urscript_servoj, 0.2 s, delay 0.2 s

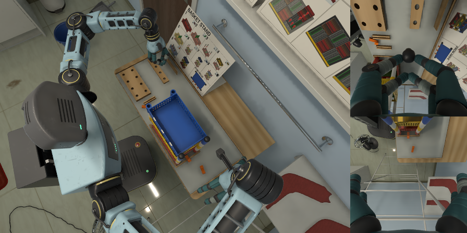R joints 142 51 -109 83 -61 116 -157, 437 -309 450, 0 0 -100, 98 17 0, 112, tips 19 -86 119, 19 86 119, -19 87 118, -19 -86 119. L joints 82 77 -70 107 -73 87 44, 454 297 236, 9 -35 -93, 97 23 0, 17, tips 19 17 131, 19 -17 131, -19 -6 127, -19 6 127. Torso joints 754. Base. Camera 271 -231 1066, 16 27 -95, 92 -39 4
servoj([2.4776, 0.8985, -1.9107, 1.4461, -1.0575, 2.0194, -2.7460]) # right
rq_move(0) # right
set_thumb([0.019, -0.086, 0.119]) # right
set_index([0.019, 0.086, 0.119]) # right
set_middle([-0.019, 0.087, 0.118]) # right
set_ring([-0.019, -0.086, 0.119]) # right
servoj([1.4285, 1.3367, -1.2234, 1.8603, -1.2814, 1.5208, 0.7707]) # left
rq_move(216) # left
set_thumb([0.019, 0.017, 0.131]) # left
set_index([0.019, -0.017, 0.131]) # left
set_middle([-0.019, -0.006, 0.127]) # left
set_ring([-0.019, 0.006, 0.127]) # left
set_torso([0.754])
set_base([0.000, 0.000, 0.0000])

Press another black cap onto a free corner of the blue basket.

servoj([2.4762, 0.9033, -1.9116, 1.4534, -1.0583, 2.0151, -2.7441]) # right
set_index([0.019, 0.087, 0.118]) # right
set_middle([-0.019, 0.088, 0.118]) # right
set_ring([-0.019, -0.087, 0.118]) # right
servoj([1.5953, 1.1113, -1.1798, 1.8606, -1.2017, 1.6744, 0.9258]) # left
rq_move(250) # left
set_thumb([0.019, 0.001, 0.124]) # left
set_index([0.019, 0.009, 0.119]) # left
set_middle([-0.019, 0.006, 0.121]) # left
set_ring([-0.019, -0.007, 0.121]) # left
set_torso([0.756])
